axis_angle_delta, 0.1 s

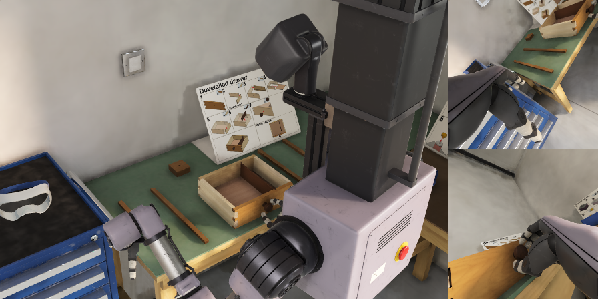R 500 -332 46, 99 -15 0, -12 -77 63, 36, tips 15 21 124, 23 73 125, 5 72 126, -11 40 66, -27 38 60. L 531 206 159, 0 0 -100, -82 57 0, 96, tips 15 12 123, 26 -106 124, 5 -106 126, -16 -107 122, -39 -99 105. Base. Camera -457 848 1281, 59 -59 -55, -71 -71 1

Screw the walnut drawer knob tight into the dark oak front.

right position: 0.0 -0.1 -0.1; rotation: -0.99 0.16 0.03 19.2; gripper: 2.6; thumb: 0.0 0.5 0.0; index: 0.0 -0.4 0.0; middle: 0.0 -0.6 0.0; ring: 0.0 0.0 0.0; little: 0.0 0.0 0.0
left position: 0.0 0.0 0.0; thumb: 0.0 0.0 0.0; index: 0.0 0.0 0.0; middle: 0.0 0.0 0.0; ring: 0.0 0.0 0.0; little: -0.1 -0.3 -0.2
base: 0.0 0.0 0.0
